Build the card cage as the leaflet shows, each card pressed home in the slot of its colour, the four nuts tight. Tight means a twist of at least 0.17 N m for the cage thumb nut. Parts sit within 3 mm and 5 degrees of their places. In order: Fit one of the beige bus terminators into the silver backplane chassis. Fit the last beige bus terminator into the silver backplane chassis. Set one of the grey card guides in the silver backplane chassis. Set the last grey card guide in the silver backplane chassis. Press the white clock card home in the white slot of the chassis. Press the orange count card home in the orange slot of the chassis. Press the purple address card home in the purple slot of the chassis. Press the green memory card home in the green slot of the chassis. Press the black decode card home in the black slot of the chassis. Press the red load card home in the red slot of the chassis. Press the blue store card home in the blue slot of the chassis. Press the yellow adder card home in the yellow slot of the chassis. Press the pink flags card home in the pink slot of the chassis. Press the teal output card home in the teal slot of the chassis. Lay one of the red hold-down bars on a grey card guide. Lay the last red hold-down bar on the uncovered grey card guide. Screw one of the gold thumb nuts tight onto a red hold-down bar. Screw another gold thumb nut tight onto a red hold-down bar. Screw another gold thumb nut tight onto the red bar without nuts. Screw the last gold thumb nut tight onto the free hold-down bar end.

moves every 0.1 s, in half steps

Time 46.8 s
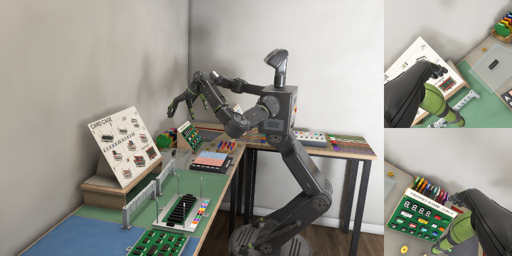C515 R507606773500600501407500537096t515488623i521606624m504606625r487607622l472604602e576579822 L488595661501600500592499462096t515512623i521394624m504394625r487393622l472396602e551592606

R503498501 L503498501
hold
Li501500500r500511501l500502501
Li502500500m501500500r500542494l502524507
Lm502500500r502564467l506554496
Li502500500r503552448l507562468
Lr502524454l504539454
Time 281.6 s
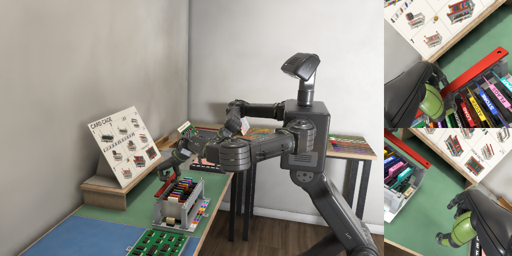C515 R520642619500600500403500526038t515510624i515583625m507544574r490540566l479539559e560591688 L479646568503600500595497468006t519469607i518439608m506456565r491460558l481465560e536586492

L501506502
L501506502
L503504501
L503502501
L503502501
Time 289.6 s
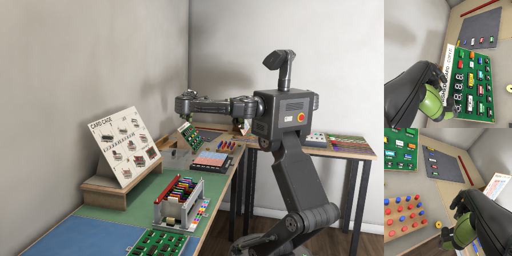C515 R575642784500600500455500589026t516519606i516575607m506544575r490541566l479539560e654591800 L495631768501600497526497404018t517476607i517430608m506457574r490460566l479461560e489581670

B553475429
B554474427
B554474426
B552475429
B549477435
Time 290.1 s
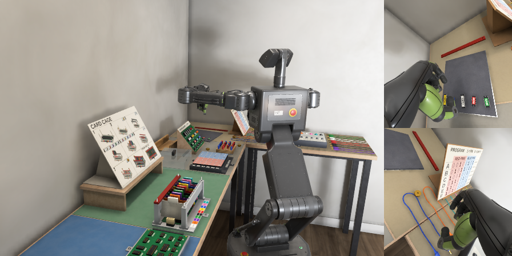C515 R604642825500600500481500598026t516519606i516575607m506544575r490541566l479539560e684591819 L523631832500600497499497400018t517476607i517430608m506457574r490460566l479461560e491581739

B544480441
B537484450
B529487460
B521491472
B512495484
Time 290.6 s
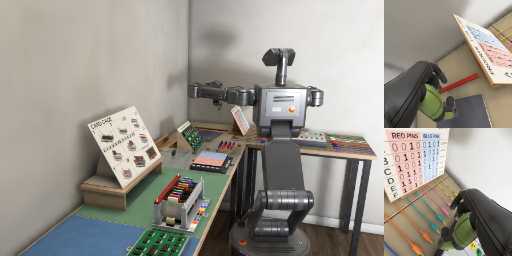C515 R628642846500600500498500600026t516519606i516575607m506544575r490541566l479539560e706591827 L549631866499600497482497402018t517476607i517430608m506457574r490460566l479461560e502581781

hold
hold
hold
hold
hold
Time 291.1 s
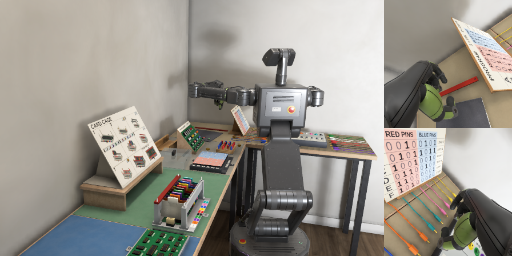C515 R629641847500600500499500600026t516519606i516575607m506544575r490541566l479539560e707591827 L551630868499600497481497402018t517476607i517430608m506457574r490460566l479461560e502581784

hold
hold
hold
hold
hold
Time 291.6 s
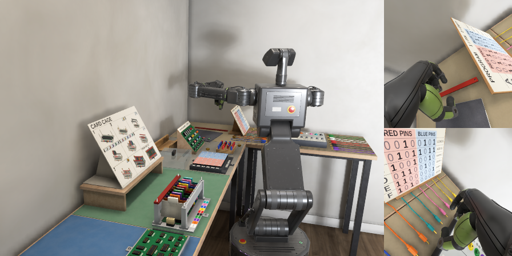C515 R630642847500600500500500600026t516519606i516575607m506544575r490541566l479539560e707591827 L552631869499600497481497402018t517476607i517430608m506457574r490460566l479461560e503581784

L493520513500502500500
L482546527500504500500
L473568539502506499500
L468580546504508500500
L464584548503510501500
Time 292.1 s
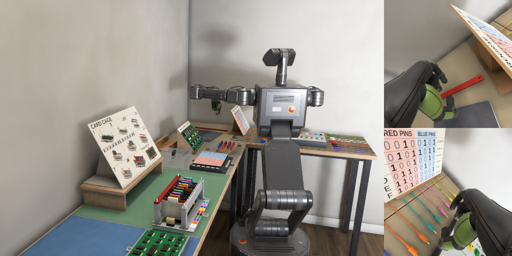C515 R630642848500600500500500600026t516519606i516575607m506544575r490541566l479539560e707591827 L546645877500600498476498403018t517476607i517430608m506457574r490460566l479461560e505585788

L464584548503508501500
L466582547504508500500
L468578543504508500500e528534537
L474564536503506501500
L480546526503504501500
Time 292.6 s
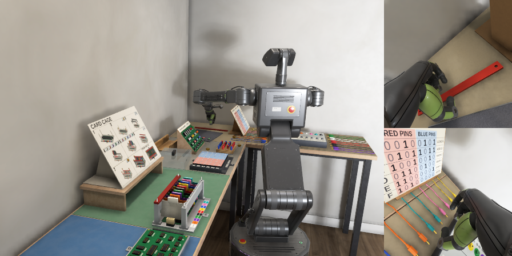C515 R630642848500600500500500600026t516519606i516575607m506544575r490541566l479539560e707591827 L537667890500600499469499405018t517476607i517430608m506457574r490460566l479461560e511595797

L491522514
hold
hold
L501496497
hold
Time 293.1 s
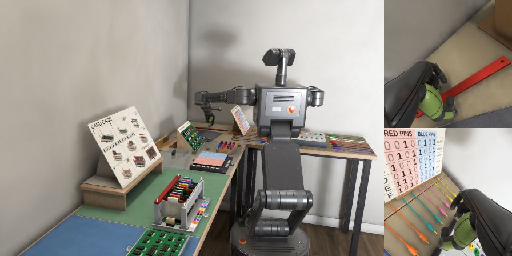C515 R630641847500600500500500600026t516519606i516575607m506544575r490541566l479539560e707591827 L535670892500600500468500405018t517476607i517430608m506457574r490460566l479461560e513597799

L502500499
L503510501
L503520501
L503528501
L504530498498500501500
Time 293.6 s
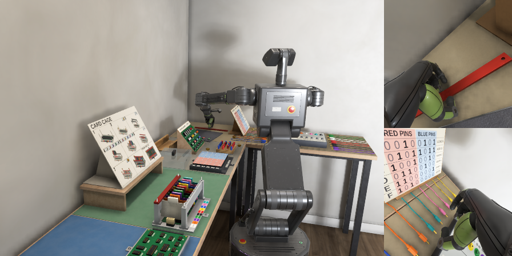C515 R630642848500600500500500600026t516519606i516575607m506544575r490541566l479539560e707591827 L535674893500600500468500405018t517476607i517430608m506457574r490460566l479461560e514599800

L504518498
hold
Li500499500
hold
L501500497
L501504497i499499500
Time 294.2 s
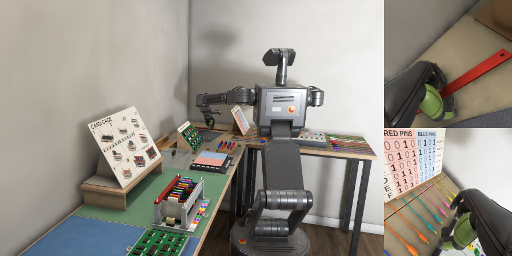C515 R630642848500600500500500600026t516519606i516575607m506544575r490541566l479539560e707591827 L535677893500600500469500405018t517476607i517430607m506457574r490460566l479461560e515601801

L500508496502502499500
L501496497500500500500
Lt500501500
Lt500501500
hold
hold
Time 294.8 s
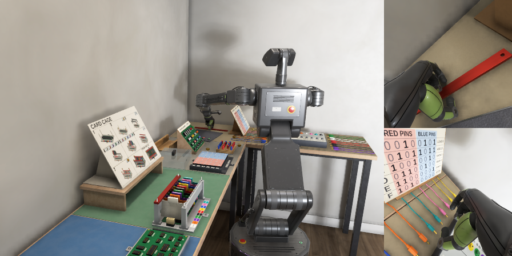C515 R630642848500600500500500600026t516519606i516575607m506544575r490541566l479539560e707591827 L535677893500600500469500405019t517477606i517429607m506457574r490460566l479461560e515601801

Li500500501
Lt500495500i500504501
hold
Li501505500
Li501505500
Li501505500
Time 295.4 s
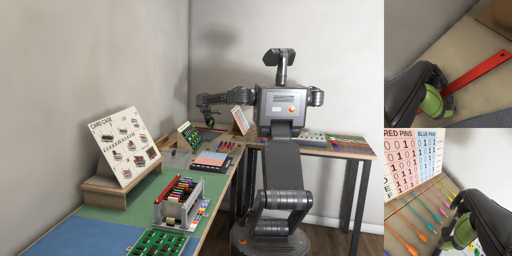C515 R630642848500600500500500600026t516519606i516575607m506544575r490541566l479539560e707591827 L535677893500600500469500405012t517472606i518434608m506457574r490460566l479461560e515601801

Lt500499500i500505500
Lt500498500i500505500
Lt501496500i500503500
Lt500499499i500501499
Lt501490495i502510494m500500498r500500498l500500498
Lt502481490i504518489m500500497r500500497
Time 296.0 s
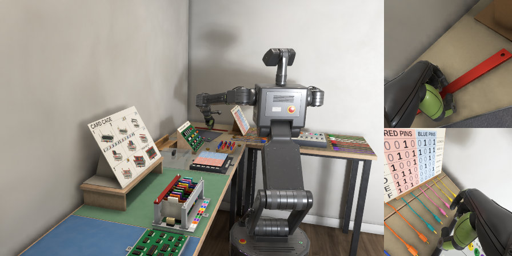C515 R630642848500600500500500600026t516519606i516575607m506544575r490541566l479539560e707591827 L535677893500600500469500405007t517470606i518439607m506457573r490460565l479461559e515601801

Lt503477487i505522485m500500497l501500497
Lm500500497r500500497
Lt503476486i505524484m500500497r500500497l501499497
Lm500500497
Lm500500497r500500497l500500498
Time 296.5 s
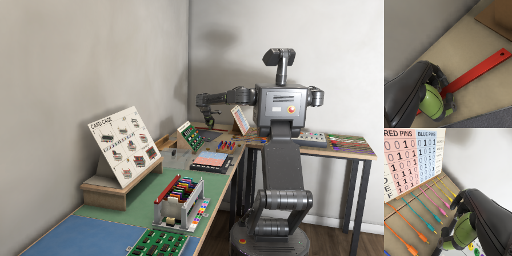C515 R630642848500600500500500600026t516519606i516575607m506544575r490541566l479539560e707591827 L535677893500600500469500405006t518469607i519439608m506457568r490460561l479460555e515601801

Li505524483m500500497l500500498
Lm500500497r500499497l500500498
hold
Lm500500498l502502504
hold
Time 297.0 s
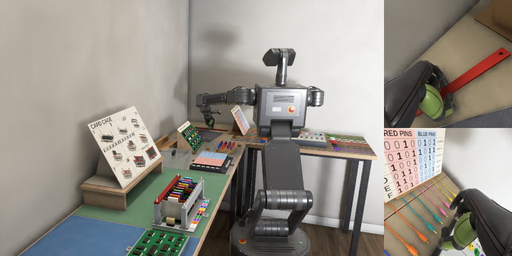C515 R630642848500600500500500600026t516519606i516575607m506544575r490541566l479539560e707591827 L535677893500600500468500405006t518469607i518439608m506457564r490459558l479462555e515601801

Ll502502504
Ll502502504
Ll502502503
Ll502502503
hold
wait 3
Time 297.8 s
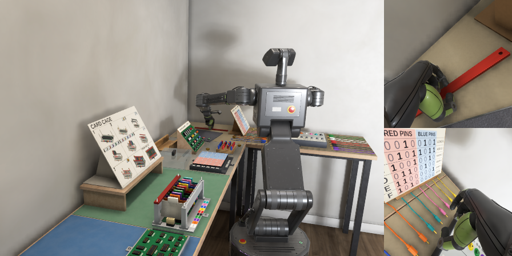C515 R630642848500600500500500600026t516519606i516575607m506544575r490541566l479539560e707591827 L535677893500600500469500405006t518469607i518439608m506457564r490459558l481465560e515601801

L503466496
L503428494500498500500
L502394490502494499500
L502378486500494500500
L502372486500492500500e480446483
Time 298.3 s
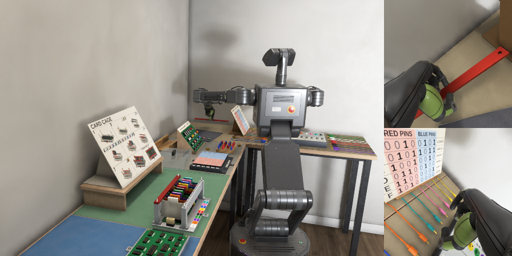C515 R630641847500600500500500600026t516519606i516575607m506544575r490541566l479539560e707591827 L535654891500600500472500404006t518469607i518439609m506457564r490459558l481465560e510592796

L503374487500492500500e485448485
L503376487500492500500e491456487
L504380482500488500500e491462487
L503408453499470498500e481470467
L503440424499450498500e472476445
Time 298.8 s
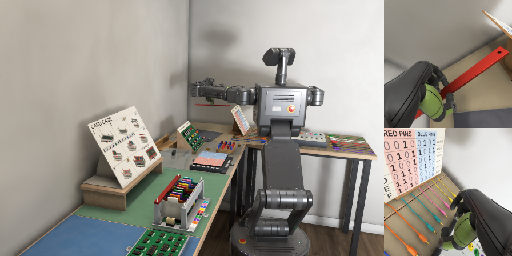C515 R630642848500600500500500600026t516519606i516575607m506544575r490541566l479539560e707590827 L535625883500600500491500400006t518469607i518439609m506457564r490459558l481465560e505580789

L501468407500438500500
L501480407500436500500
L503488424500446500500
L505492444500460500500
L504496469497478499500
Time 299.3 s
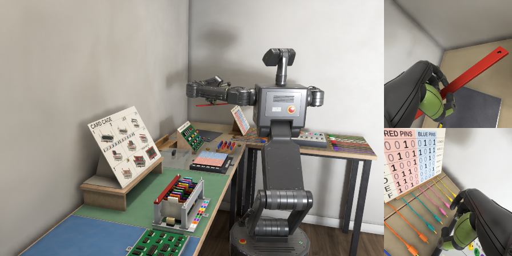C515 R630641848500600500500500600026t516519606i516575607m506544575r490541566l479539560e707591827 L535621863500600501538501407006t518469607i518439609m506457564r490459558l481465560e500579777

L501498488497492499500
hold
hold
hold
hold
L505498497
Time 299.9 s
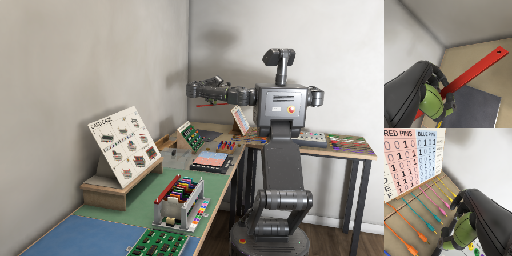C515 R630642848500600500500500600026t516519606i516575607m506544575r490541566l479539560e707591827 L535622863501600500539500408006t518469607i518439609m506457564r490459558l481465560e500579777

hold
hold
hold
B499501502
B496502507
B491504515
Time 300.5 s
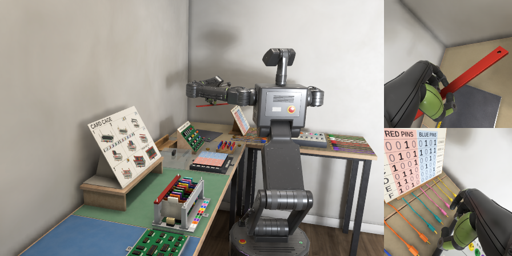C515 R629642847500600500499500600026t516519606i516575607m506544575r490541566l479539560e706591827 L534622861500600500540500408006t518469607i518439609m506457564r490459558l481465560e499579775

B485506523
B480508531
B476510539
B472512546
B467514552
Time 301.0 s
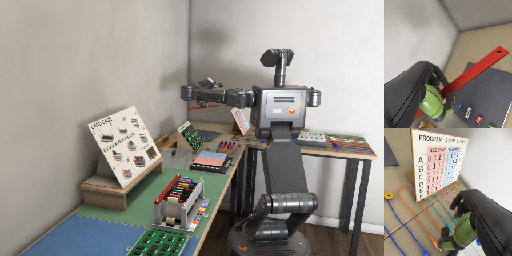C515 R611641834500600500486500599026t516519606i516575607m506544575r490541566l479539560e690591825 L515622836500600500552500414006t518469607i518439609m506457564r490459558l481465560e491579746

B463515558
B460516564
B458516568
B455517572
B452518576
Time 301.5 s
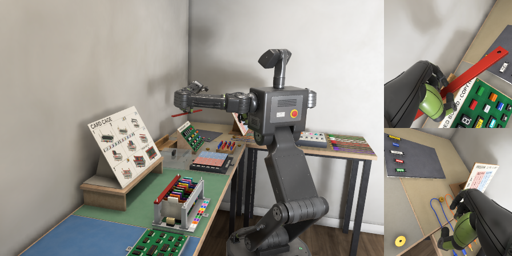C515 R581642804500600500462500593026t516519606i516575607m506544575r490541566l479539560e661591814 L488622783501600500571500429006t518469607i518439609m506457564r490459558l481465560e487579690

B450519579
B449519581
L504496498 B449520582
B448520582
B448519582
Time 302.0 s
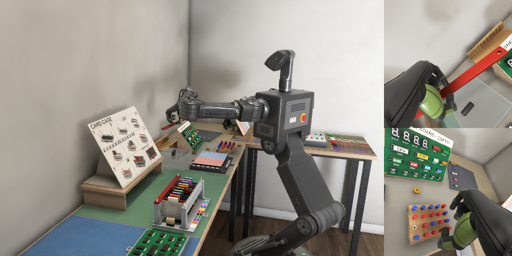C515 R558641762500600500438500579026t516519606i516575607m506544575r490541566l479539560e629591791 L474622716500600500588500452006t518469607i518439609m506457564r490459558l481465560e501579620

B449519580
B451519579
B453518575
B455517572
B458516567
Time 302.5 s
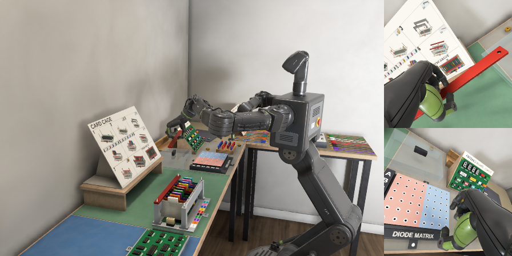C515 R547641708500600500416500555026t516519606i516575607m506544575r490541566l479539560e606591762 L482622637500600501598500482006t518469607i518439609m506457564r490459558l481465560e534579561

B461516563
B464515558
B468513552
B472511545
B477510537
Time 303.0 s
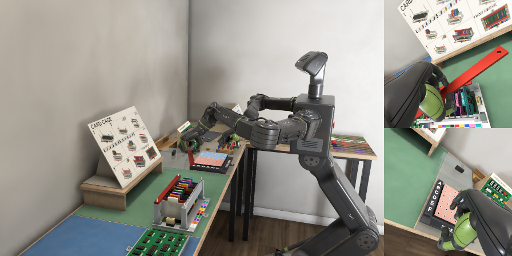C515 R549641672500600500407500536026t516519606i516575607m506544575r490541566l479539560e596591737 L501622589500600501600500504006t518469607i518439609m506457564r490459558l481465560e568579526

B481508530
B486506522
B491504514
B496502506
hold
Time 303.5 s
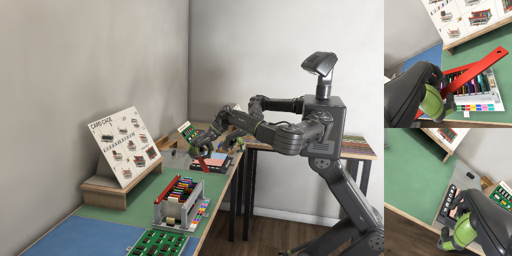C515 R552641659500600500404500529026t516519606i516575607m506544575r490541566l479539560e594591728 L511622573500600501599500511006t518469607i518439609m506457564r490459558l481465560e582579515

hold
L495522487500512500500
L492550471500526500500
L487570457498536501500
L483578455498540501500
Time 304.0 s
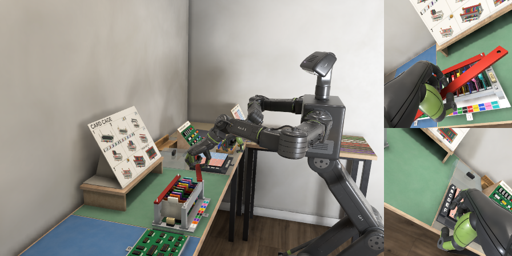C515 R552642660500600500404500529026t516519606i516575607m506544575r490541566l479539560e593591728 L508632569500600500600500494006t519469607i518439609m506457564r490459558l481465560e586582512

L484570461498536501500
L488550472500528500500
L494524489501516502500
hold
L503496501
